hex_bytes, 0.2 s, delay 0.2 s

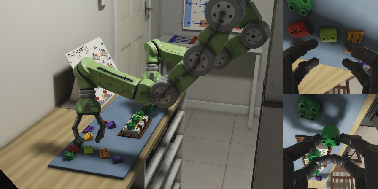R 50 653 1663, -4 90 -43, 100 0 -10, 24, tips 19 -20 146, 18 21 147, -18 5 141, -18 -5 141. L -181 656 1321, 5 94 -34, 99 -1 14, 42, tips 18 29 146, 18 -29 147, -18 -29 146, -18 29 146. Base. Camera 724, 0 34 94, 100 -1 0

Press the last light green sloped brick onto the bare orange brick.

800800800800800800EC9800800800800800800800800800800800800800800800800800800AAF800800800800800800800800800800800800800800800
